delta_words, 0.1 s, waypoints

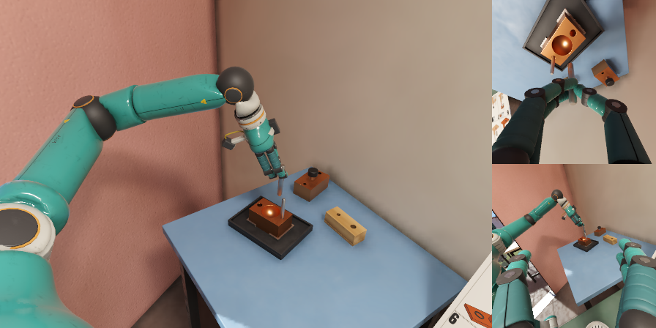R 157 383 179, -24 9 97, 94 26 21, 126, tips 0 -75 146, 12 74 147, -12 74 147. L 76 484 678, 40 91 11, 2 -12 99, 0, tips 0 8 145, 12 -3 144, -12 -13 148. Base. Camera 656, 0 57 82, 100 0 0

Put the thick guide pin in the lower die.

R right 0 tipaway 0 L left 48 down 24 away 11 tipaway 0t500493497i500501500m500511496 B500500500
